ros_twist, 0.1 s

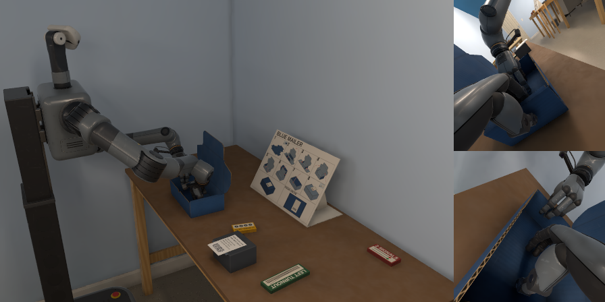R 521 -145 820, 15 1 -99, 7 100 2, 55, tips 17 11 123, 27 83 124, 6 82 125, -13 40 67. L 505 13 851, 4 -21 -98, -2 98 -21, 3, tips 17 -35 122, 24 -54 123, 6 -55 123, -14 -43 58. Base. Camera -114 -1750 1759, 40 83 -38, 90 -44 -2

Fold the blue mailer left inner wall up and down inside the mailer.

right_twist: {linear: {x: 0.000, y: 0.000, z: 0.000}, angular: {x: 0.00, y: 0.00, z: 0.00}}
right_gripper: {position: 0.061}
right_thumb: {thumb_x: 0.000, thumb_y: 0.000, thumb_z: 0.000}
right_index: {index_x: 0.000, index_y: 0.000, index_z: 0.000}
right_middle: {middle_x: 0.000, middle_y: 0.000, middle_z: 0.000}
right_ring: {ring_x: 0.000, ring_y: 0.000, ring_z: 0.000}
left_twist: {linear: {x: -0.008, y: -0.005, z: -0.040}, angular: {x: 0.00, y: 0.00, z: 0.00}}
left_gripper: {position: 0.000}
left_thumb: {thumb_x: -0.010, thumb_y: 0.060, thumb_z: 0.040}
left_index: {index_x: 0.000, index_y: -0.038, index_z: 0.029}
left_middle: {middle_x: 0.000, middle_y: -0.030, middle_z: 0.024}
left_ring: {ring_x: 0.000, ring_y: 0.000, ring_z: 0.000}
cmd_vel: {linear: {x: 0.000, y: 0.000}, angular: {z: 0.00}}
